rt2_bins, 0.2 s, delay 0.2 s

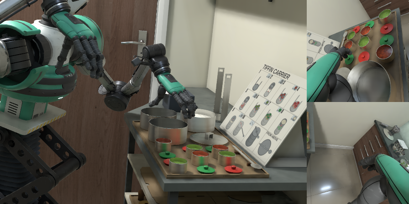R 327 -334 311, -1 0 -100, 98 -18 -1, 96, tips 15 -12 123, 21 106 124, 4 106 125, -13 107 122, -28 104 102. L 438 155 102, 0 1 -100, -88 47 0, 96, tips 15 37 106, 21 -130 107, 4 -130 108, -13 -131 104, -31 -125 84. Base. Camera 838 -1458 535, -26 94 -23, 95 29 8

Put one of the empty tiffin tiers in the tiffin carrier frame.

0 128 128 128 128 128 128 0 128 128 128 128 128 128 128 128 128 128 128 128 128 128 128 128 128 118 128 128 128 0 127 124 131 128 133 132 128 132 132 128 133 132 130 132 132 128 128 128
